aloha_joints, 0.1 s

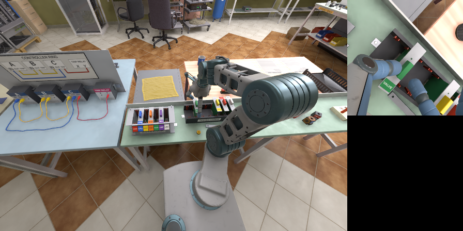R joints 25 -37 -16 133 6 43 98, 528 -36 204, 34 -1 -94, -3 -100 0, 21, tips 0 -20 157, 124 0 138, 0 20 157, -124 0 138. Torso joints 576. Base. Camera 13 155 739, 59 -6 -81, -10 -99 0
[0.441, -0.643, -0.279, 2.327, 0.111, 0.752, 1.712, 0.13, 0.000, -0.020, 0.157, 0.124, 0.000, 0.138, 0.000, 0.020, 0.157, -0.124, 0.000, 0.138, 0.576, 0.000, 0.000, 0.000]

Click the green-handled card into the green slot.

[0.469, -0.628, -0.250, 2.367, 0.092, 0.663, 1.690, 0.13, 0.000, -0.020, 0.157, 0.124, 0.000, 0.138, 0.000, 0.020, 0.157, -0.124, 0.000, 0.138, 0.576, 0.000, 0.000, 0.000]
